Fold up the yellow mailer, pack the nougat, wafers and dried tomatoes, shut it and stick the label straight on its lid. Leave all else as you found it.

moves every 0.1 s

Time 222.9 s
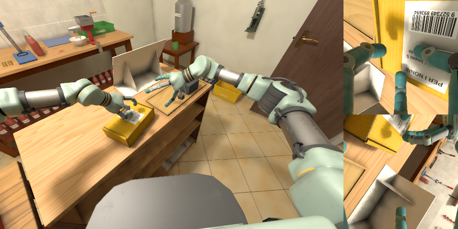C548 R484596376416554504448418526142t500418647i571541646m429541646e584564323 L447617369536580549513548413043t500528646i526485647m474485647e379550291

L499499499
L501494499500500501500
L507487496501502503500t500504501
L516482492502504505500
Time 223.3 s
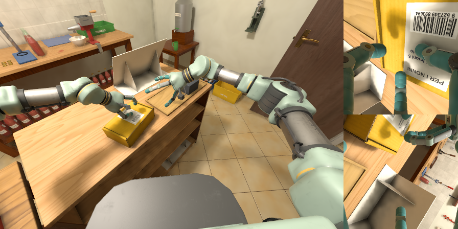C548 R484596376416555504448419526142t500418647i571541646m429541646e584564323 L449614368535580549511548413045t500531647i526485647m474485647e380549291

L524485488503506507500t500501500
L527495486502506508500t500499500
L522506489502505506500
L513513494
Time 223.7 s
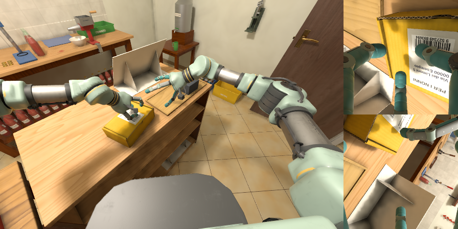C548 R484596376416554504448418526142t500418647i571541646m429541646e584564323 L456614364531581549501551414045t500530647i526485647m474485647e383545295

L505514497
L502511498
hold
hold
